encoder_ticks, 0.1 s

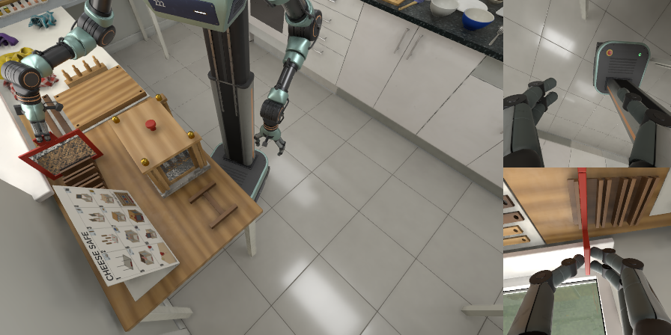R joints 5 35 95 25 -76 -58, 529 -455 1029, 39 -14 -91, 47 88 6, 7, tips 0 -12 145, 12 11 146, -12 11 147. L joints -48 12 108 9 -60 94, 115 289 829, 0 0 -100, 1 -100 0, 90, tips 0 54 145, 12 -53 147, -12 -53 147. Torso joints 932. Base. Camera 726 489 1734, -46 -22 -86, -40 92 -2
2100,2442,3127,2337,1183,1391,7,0,-12,145,12,11,146,-12,11,147,1504,2184,3273,2155,1370,3122,90,0,54,145,12,-53,147,-12,-53,147,932,0,0,2048

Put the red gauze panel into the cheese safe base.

2100,2442,3127,2337,1184,1391,0,0,1,139,12,1,142,-12,0,143,1504,2183,3273,2155,1370,3122,90,0,54,146,12,-52,147,-12,-53,147,932,0,0,2048
